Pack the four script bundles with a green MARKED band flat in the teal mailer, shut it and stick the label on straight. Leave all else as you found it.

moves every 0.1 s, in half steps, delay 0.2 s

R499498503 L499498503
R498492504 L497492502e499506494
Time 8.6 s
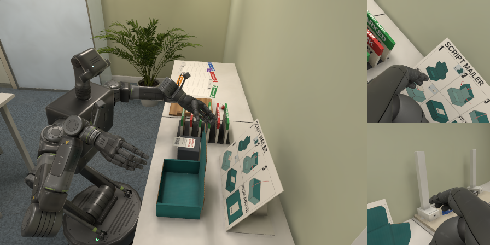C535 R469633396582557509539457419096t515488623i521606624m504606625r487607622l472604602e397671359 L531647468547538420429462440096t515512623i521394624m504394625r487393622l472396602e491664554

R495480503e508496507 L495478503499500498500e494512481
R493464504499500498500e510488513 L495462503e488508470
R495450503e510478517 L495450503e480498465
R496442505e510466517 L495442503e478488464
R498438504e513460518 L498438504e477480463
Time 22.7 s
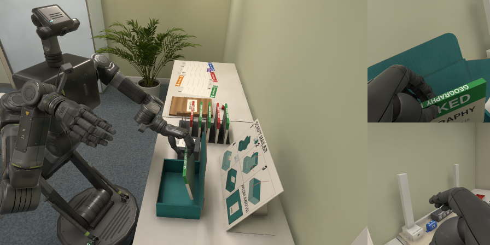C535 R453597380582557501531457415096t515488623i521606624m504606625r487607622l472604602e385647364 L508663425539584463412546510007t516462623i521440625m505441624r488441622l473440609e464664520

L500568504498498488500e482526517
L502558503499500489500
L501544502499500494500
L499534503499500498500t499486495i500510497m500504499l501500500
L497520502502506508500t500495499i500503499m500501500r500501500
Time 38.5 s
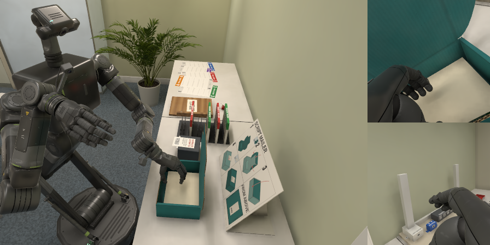C535 R453597380582557501531457415096t515488623i521606624m504606625r487607622l472604602e385647364 L497699426515598485401516506046t515486625i521424625m504425625r487425622l472423609e455672512

L498434513t500497500i500503500m500503500r500503500l500503500e518478499
L504438532t499497500l500501500e521482518
L515446563497500499500t500497499i500503499m500502499e525492548
L527454597495500498500t500499500i500501500m500501500e526502582
L538462623492500498500t500496499i500502500m500501500e521506610
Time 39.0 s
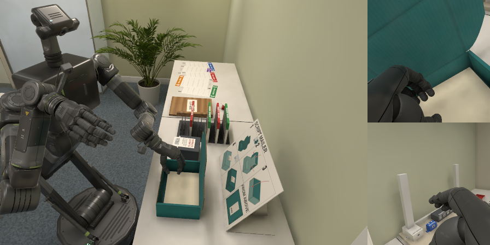C535 R453597380582557501531457415096t515488623i521606624m504606625r487607622l472604602e385647364 L497685431515598484402516506028t515475624i521432625m504432625r487432622l472429609e459669516

L544470638493500499500t501490498i500504499m500503499e513504626
L546476639493500499500t500500501i500499500m500499500e505500631
L549480640495500498500t499503501e498494634
L551482639494500497500t499505501m500498501e491486634
L554482640493500499500
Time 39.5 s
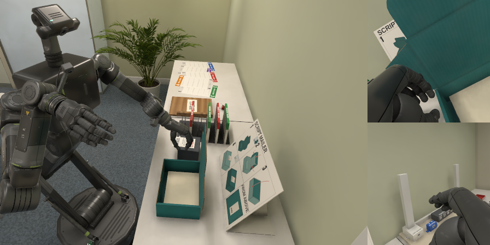C535 R453597380582557501531457415096t515488623i521606624m504606625r487607622l472604602e385647364 L508678463516596478402518505025t515472624i521433625m504432625r487432622l472429609e462669546

L559482637493500499500
L562480635494500501500
L564482634494500501500
L565484631494500501500e468448603
L563486628494500501500
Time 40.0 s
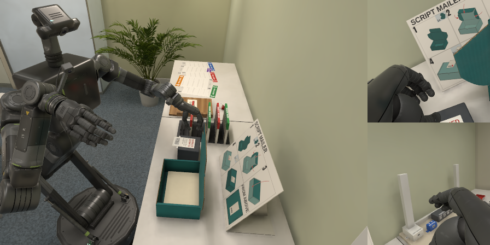C535 R453597380582557501531457415096t515488623i521606624m504606625r487607622l472604602e385647364 L523674496516595473402518505027t515474624i521432625m504432626r487432622l472429609e456662575

L558486619494500501500
L551488602494500501500
L543492584496500500500
L538496575496500500500
L541496580496500500500
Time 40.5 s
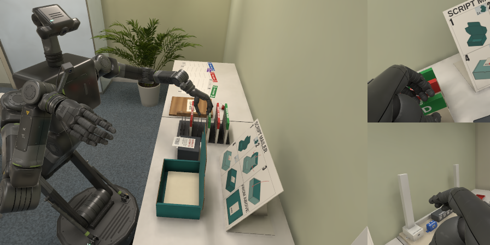C535 R453597381582557501531457415096t515488623i521606624m504606625r487607622l472604602e385647364 L536671523515593468402517504027t515474624i521432625m504432626r487432622l472429609e449651592

L541496580496500500500
L534496568497500502500
L522498543
L510496517
hold
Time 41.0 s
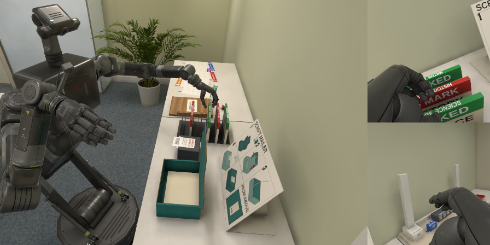C535 R453597381582557501531457415096t515488623i521606624m504606625r487607622l472604602e385647364 L545671539514592465401516504027t515474624i521432625m504432626r487432622l472429609e447647596

hold
L496498498
L497500499
L497510499
L497522499
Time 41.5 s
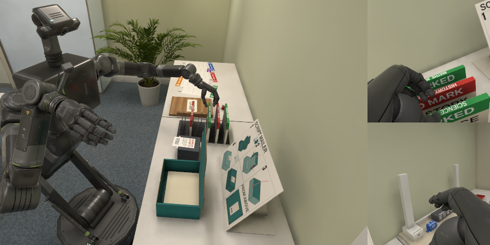C535 R453597381582557501531457415096t515488623i521606624m504606625r487607622l472604602e385647364 L545671540514593465401516504027t515474624i521432625m504432626r487432622l472429609e447647596

L496540498
L496550498t500497500i500501500m500503500r500503500l500502500
L497548499t500496500i500504500m500504500r500504500l500504500
L500536500
L500520500t500494499i500502500m500502499
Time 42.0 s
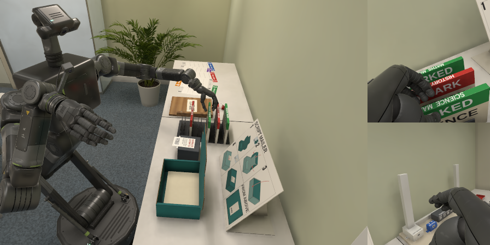C535 R453597381582557501531457415096t515488623i521606624m504606625r487607622l472604602e385647364 L545681540514593465401516504023t515472624i521433625m504434626r487434622l472431609e446650596

Lt500499500m500501500
Lt500501500i500501500
Lt500500501m500502500r500503500l500502500
Lt500496500i500504500m500505500r500506500l500505500
L497498499i500504500m500505500r500506500l500505500
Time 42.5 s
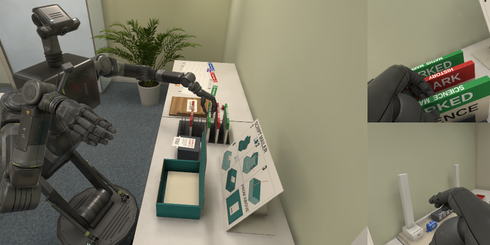C535 R453597381582557501531457415096t515488623i521606624m504606625r487607622l472604602e385647364 L545684540514593465401516504018t515470624i521436625m504437625r487437622l472434609e446651595

Lt500495500i500504500m500505500r500506500l500505500
Lt499500500i500504500m500505500r500501500l500505500
Lt500501500i500504500m500501500l500505500
Li500505500l500501500
Lt500497499i499500500m500502499r501502499l500501500
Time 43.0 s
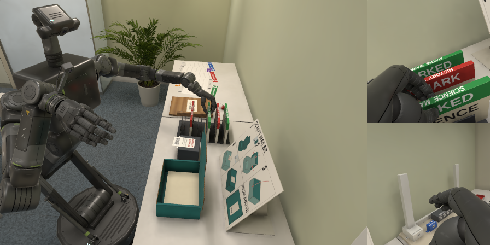C535 R453597381582557501531457415096t515488623i521606624m504606625r487607622l472604602e385647364 L545683540514593465401516504010t515468625i521442625m504442626r487442622l472441609e445651596

Lt501488497i500503499m500504499
Lt502480493i499508496m500506497r500503499
Lt502475490i499512495m500508496r500504499l501503499
hold
Lt502477491
Lr501505498
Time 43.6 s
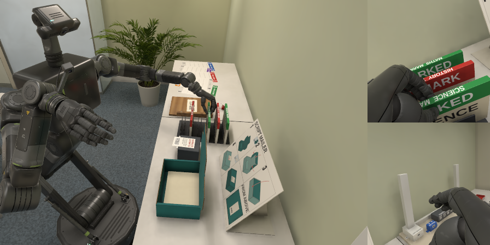C535 R453597381582557501531457415096t515488623i521606624m504606625r487607622l472604602e385647364 L545684540514593465401516504007t515465624i520443625m503443625r487443622l472442609e445651596

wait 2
L497480499
L497462499
L499438498499498498500
L497424499
L496410498
L493402492
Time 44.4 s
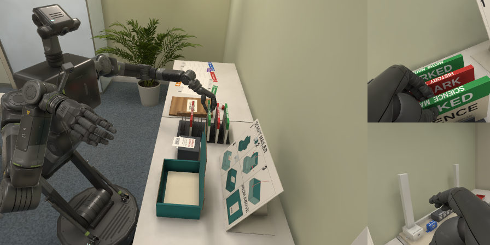C535 R453597381582557501531457415096t515488623i521606624m504606625r487607622l472604602e385647364 L545677540514593465401516504007t515465624i520443625m503443625r488443622l472442609e447648596

L487416477500502500500
L476438458502504499500t501477491i500513495r500501500
L460458429502508499500
L447468406502512499500
L439482388502516499500
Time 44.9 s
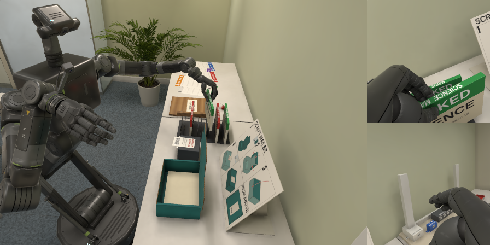C535 R453597381582557501531457415096t515488623i521606624m504606625r487607622l472604602e385647364 L542659535514593465402517506006t516465624i520443625m503444625r488445621l473444609e450644595

L438488381502516499500
L438496379502514499500
L440496378501512497500e535524444
L445498375500510496500t499477491r500502499
L451498372499506494500
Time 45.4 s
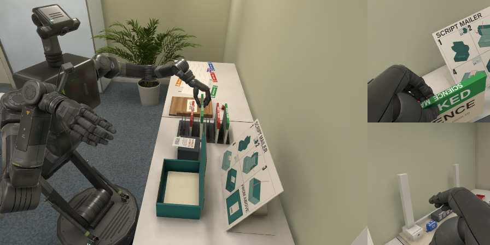C535 R453597381582557501531457415096t515488623i521606624m504606625r487607622l472604602e385647364 L528656507510593465403517517006t516465624i520443625m503444625r488445621l473444609e457650584

L456500373498500492500
L458500370497496490500
L461500370496494489500
L461500370498492488500
L463500369498492488500
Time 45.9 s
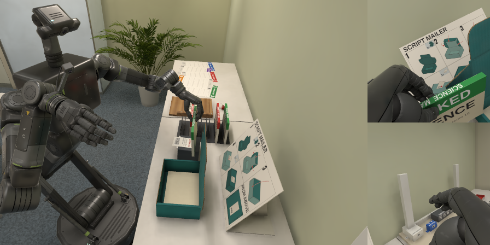C535 R453597380582557501531457415096t515488623i521606624m504606625r487607622l472604602e385647364 L517657476516592464405523519006t516465624i520443625m503444625r487445621l473444609e466658561

L464498371498492488500e512510379
L467498372495492487500e505504382
L472500381497494486500e497500389
L479500397497496486500e491500406
L486498418498498488500e492496429
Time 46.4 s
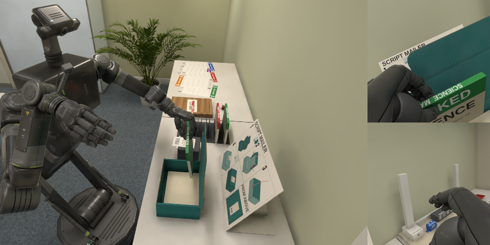C535 R453597380582557501531457415096t515488623i521606624m504606625r487607622l472604602e385647364 L510657443527589463406534511006t516465624i520443625m503444625r487445621l473444609e468661531

L493498442498500488500
L497498458497500490500
L499496478499500494500t498478491r500501500
hold
hold
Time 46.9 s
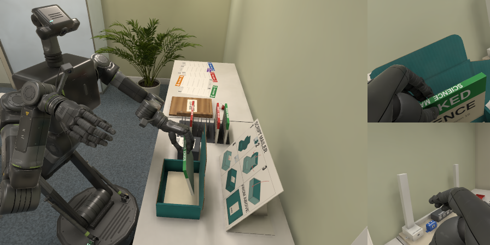C535 R453597380582557501531457415096t515488623i521606624m504606625r487607622l472604602e385647364 L508658426536585462410542510006t516465624i520443625m503444625r487445621l473444609e466660519

hold
L499510503500502496500
L499524503501504493500
L502550503500502488500
L505564504498500485500
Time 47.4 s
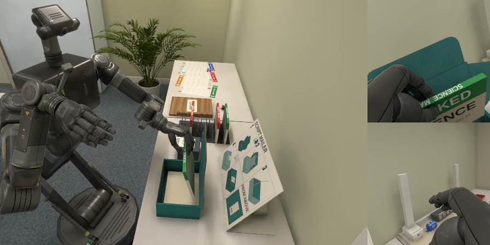C535 R453597380582557501531457415096t515488623i521606624m504606625r487607622l472604602e385647364 L508659425537585462411544511006t515465624i520443625m503444625r487445622l473444609e466662520

L505572504498500485500e481534522
L504564502497500486500e484526521
L502550503499500489500
L499540503500502496500t498483494i500510496m501505498
L497524502504506507500t499494498i500504499m500502499r500501500
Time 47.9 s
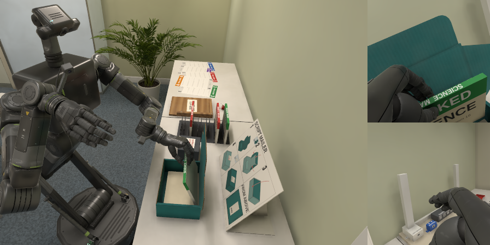C535 R453597380582557501531457415096t515488623i521606624m504606625r487607622l472604602e385647364 L509675425546580461416554511006t515465624i520443625m503444625r487445622l473444609e461669524

L492516502508510518500t500501500i500499500m500499500r500499500l500499500
L483514503512506525500t500501500i500499500r500498500l500498500
L474522503514500529500t500499500r500499500l500499500
L469530502513494527500t499500500m500499500r500499500l500499500
L468532504512490521500t500501500i500497500m500497500r500497500l500497500
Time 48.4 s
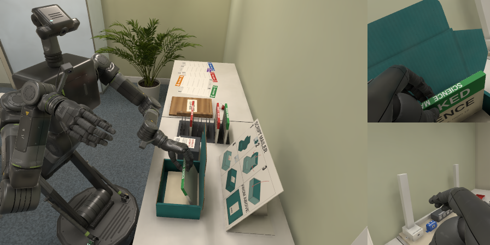C535 R453597380582557501531457415096t515488623i521606624m504606625r487607622l472604602e385647364 L507681425535587465412543517010t515467625i520441625m504443625r487443622l473443609e461669524

L467534503509490511500t500507499i500492500m500491499r500489500l499489500
L471534505506490503500t500502499i500498500m500495500r500495500l500495500e487510485
L474534503506490499500t500506499i500495500m500493500r500493500l500492500
L477534504506490494500m500497501r500497500
L478536501507490492500t500509499i500491500m500492500r500492500l500490500
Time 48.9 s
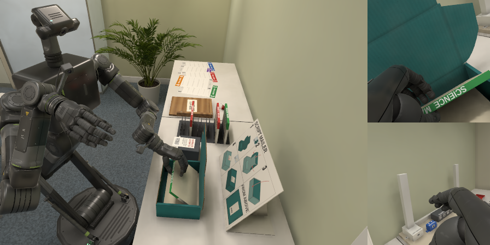C535 R453597380582557501531457415096t515488623i521606624m504606625r487607622l472604602e385647364 L499690426527593474406531513022t515473624i520436625m504435625r487436622l473435609e458671519

L482534501507490492500t500505500i500496500m500497500r500496500l500496500
L491522500507490505500t500508500i500493500m500493500r500493500l500493500
L501510502508492518500m500496500r500496500l500496500
L504500500506494522500t500509500i500491500m501492500r500491500l500493500
L503498501504498519500t501507500m501493500l500495500
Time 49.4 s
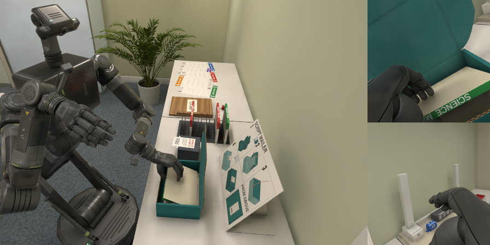C535 R453597380582557501531457415096t515488623i521606624m504606625r487607622l472604602e385647364 L496698426530594482405532507043t515485624i521427625m503427625r487426622l473424609e454673515

L501498502500500512500t501505500m500495500l500496500
Lt501501500l500497500
Lt500498500
Lt500495501
Lt500495501
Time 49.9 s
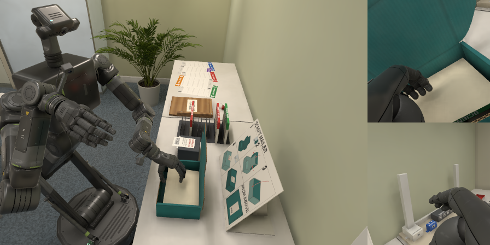C535 R453597380582557501531457415096t515488623i521606624m504606625r487607622l472604602e385647364 L496699426520597484402521506059t515493624i521420625m504419625r487419622l473417609e455672513

L499488503t500493500i500506500m500506500r500506500l500507500
L499472503t500489500i500511500m500511500r500511500l500512500
L498450505t500488500i500511500m500512500r500511500l500511500e516482496
L499432514t500490500i500505500m500505500r500506500l500505500e522476499
L503430530t500497500i500503500m500503500r500503500l500502500e524478514
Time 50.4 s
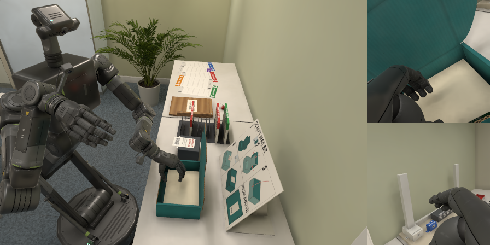C535 R453597380582557501531457415096t515488623i521606624m504606625r487607622l472604602e385647364 L496695426520597484402521506039t515482624i521428626m504427625r487427622l473426609e456671513

L511438549497498499500e522488531
L520454576496498500500t500495499i500504499m500503499e521498562
L531462604495498498500t500498500i501500500m500501500e520504592
L541470629493500499500e517504619
L543476637493500499500m500499500e509502630
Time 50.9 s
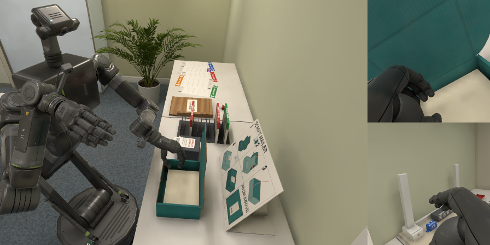C535 R453597380582557501531457415096t515488623i521606624m504606625r487607622l472604602e385647364 L499681437520596482402521505025t516474624i521434625m504433625r487432622l473430609e462668524

L542482632493498499500e501498628
L542484619493498499500e494492616
L540488599e491488597
L536488581496500500500e490484579
L533492566
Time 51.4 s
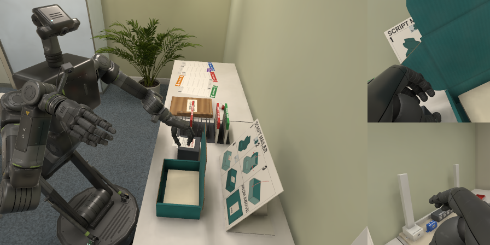C535 R453597380582557501531457415096t515488623i521606624m504606625r487607622l472604602e385647364 L509677467521595477403522503027t515474625i521432625m504432625r487432622l473430609e462667554

L534494561497500499500
L546492566496500500500
L563488579
L578488594495500503500
L590488603495502503500
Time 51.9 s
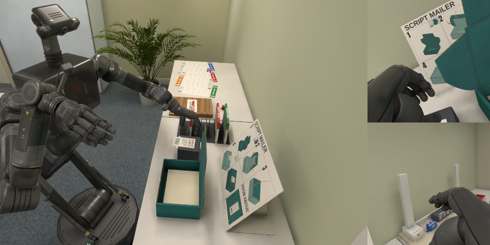C535 R453597380582557501531457415096t515488623i521606624m504606625r487607622l472604602e385647364 L520675484521594474403522502027t515474625i521432625m504432625r487432622l473430609e459663569

L598486608495502503500e494456559
L599486607495502503500e501456546
L598484605495502503500e503460530
L600488604495502503500
L594488596494500501500
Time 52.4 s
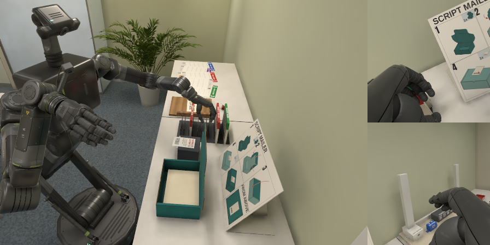C535 R453597381582557501531457415096t515488623i521606624m504606625r487607622l472604602e385647364 L542672509517594470402519503027t515474625i521432625m504432625r487432622l473430609e458653581

L580496586497500502500
L568496572497500502500
L558496559
L548498549497500499500
L536498539
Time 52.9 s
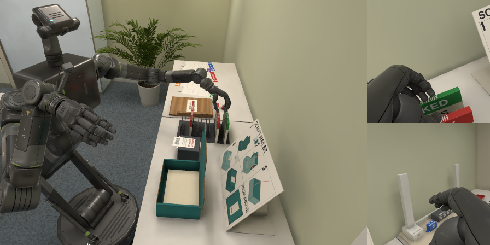C535 R453597381582557501531457415096t515488623i521606624m504606625r487607622l472604602e385647364 L563671530514593465401516504027t515474625i521432625m504432625r487432622l473430609e463648578

L525498527500500500500
hold
L501498502
hold
hold
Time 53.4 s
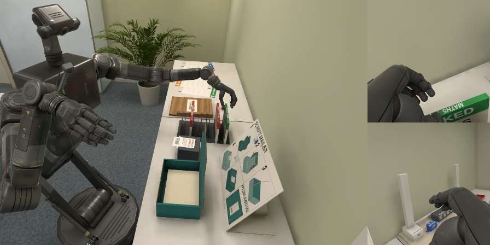C535 R453597381582557501531457415096t515488623i521606624m504606625r487607622l472604602e385647364 L570671537514593465401516504027t515474625i521432625m504432625r487432622l473430609e465646575

hold
hold
L496496498
hold
L496496498
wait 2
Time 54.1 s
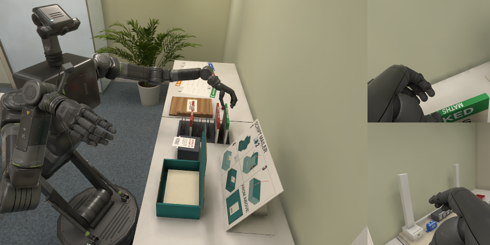C535 R453597381582557501531457415096t515488623i521606624m504606625r487607622l472604602e385647364 L570671537514593465401516504027t515474625i521432625m504432625r487432622l473430609e465646575

L497508499
L497524499
L496542500
L496550500t500497500i500503500m500502500r500503500l500503500
L497546499t500496499i499502499m500501500r500504500l500504500
L497536499t500489497i499506498m500502499
L497518499t499500500i499500500m500501500
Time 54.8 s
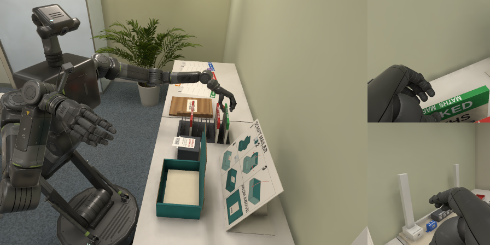C535 R453597381582557501531457415096t515488623i521606624m504606625r487607622l472604602e385647364 L570680537514593465401516504024t516473625i521434625m504433625r487434622l473431609e464650574

Lt500494499i500503500m500502500
Lt501487496i500507498m500504499
Lt500502501i501500501m500501501r500503500l500502500
Li500496501m500503501r500506500l500505500
Lm500503501
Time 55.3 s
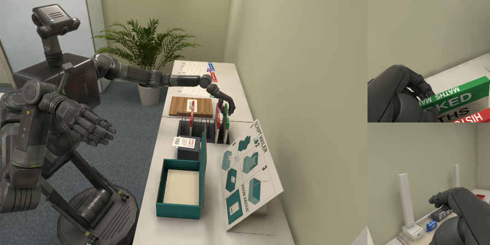C535 R453597381582557501531457415096t515488623i521606624m504606625r487607622l472604602e385647364 L570684537514593465401516504010t516462622i521439624m504437624r487436622l473434609e464651574

Li500498500m500505500r500506500l500505500
Lm500506500r500506500l500505500
Lt500501500m500506500r500506500l500505500
Lm500506500r501501499l500505500
Lm500506500l500505500
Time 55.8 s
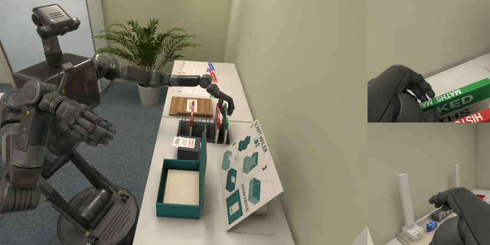C535 R453597381582557501531457415096t515488623i521606624m504606625r487607622l472604602e385647364 L570683537514593465401516504016t515470624i521435625m504443626r487444622l473441609e464651574

Lt501493499i500502500m500501499l500499500
Lt502483495i500507498m501502497r500501499
Lt502475491i499511496m501504496r500502499
Li499509497m501508496l500502499
Lt502481493i500506498m500511495r501505498l501504499
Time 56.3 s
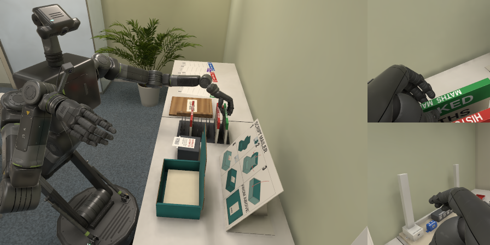C535 R453597381582557501531457415096t515488623i521606624m504606625r487607622l472604602e385647364 L570684537514593465401516504010t515467624i521439624m504444626r488444622l472442609e464651574

Li500505499
hold
Lt501480493
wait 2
L497480499
L497462499
L498440501
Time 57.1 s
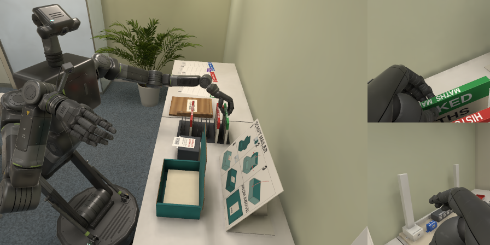C535 R453597381582557501531457415096t515488623i521606624m504606625r487607622l472604602e385647364 L570684537514593465401516505007t515466624i520443623m503444626r488444621l472443609e464651574

L496428500
L495406496499498498500
L492390491499498498500
L482378476498502492500e506464515
L467382459498506488500t500479492i500508497m501511495r499500500l499500500e499472519
